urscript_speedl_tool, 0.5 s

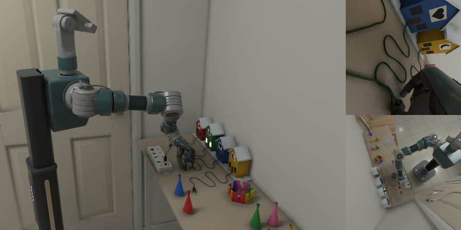R 86 816 1373, -7 82 -58, 99 -1 -13, 13, tips 14 27 124, 15 66 125, 7 43 74, -10 40 66, -22 39 60. Base. Camera 829, 1 37 93, 100 -3 0

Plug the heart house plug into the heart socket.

speedl(in_tool([-0.001, 0.000, -0.005, 0.00, 0.00, 0.00]), a=5)
rq_move(244)
set_thumb([0.000, 0.010, 0.000])
set_index([0.001, -0.015, 0.001])
set_middle([0.000, 0.000, 0.000])
set_ring([0.000, 0.000, 0.000])
set_little([0.000, 0.000, 0.000])
set_base([0.000, 0.000, 0.000])
